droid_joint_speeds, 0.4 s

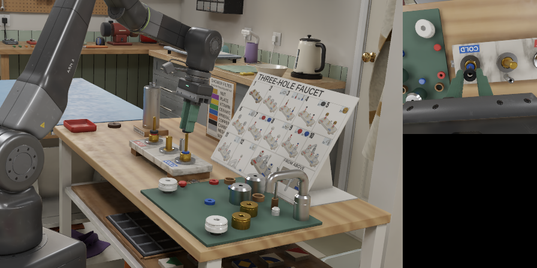R joints 3 39 68 4 82 23, 584 -81 141, -15 8 -99, 46 89 0, 23. Torso joints 391. Base. Camera -631 -896 495, 82 52 -25, 55 -84 6

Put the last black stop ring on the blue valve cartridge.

[0.00, 0.04, 0.04, 0.00, -0.08, -0.01, 1.00, 0.000, 0.000, 0.000, 0.000]
